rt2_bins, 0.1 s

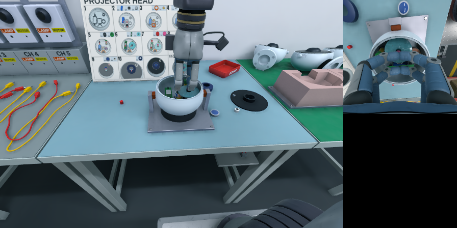R 659 127 856, 0 4 -100, -100 7 0, 0, tips 18 -7 130, 18 5 131, -18 6 131, -18 -6 131. Base. Head -4 43. Camera 317 184 1071, 73 -5 -68, -7 -100 0

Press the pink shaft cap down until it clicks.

0 128 128 126 128 128 128 255 128 130 127 128 123 125 128 124 125 128 131 126 128 128 128 128 128
